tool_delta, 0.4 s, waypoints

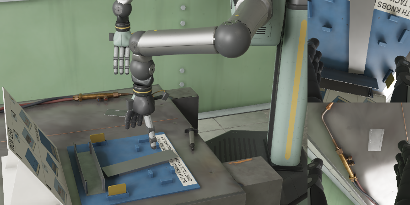R -128 677 1827, 0 100 0, -11 0 -99, 126, tips 0 -75 145, 23 74 147, 0 74 147, -23 74 147. L -43 742 1352, -1 100 3, 45 4 -89, 126, tips 0 76 145, 23 -74 147, 0 -74 147, -23 -74 147. Base. Camera 1330, 0 42 91, 100 1 0

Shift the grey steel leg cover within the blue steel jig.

R500500500500500500500 L500501542500500500500
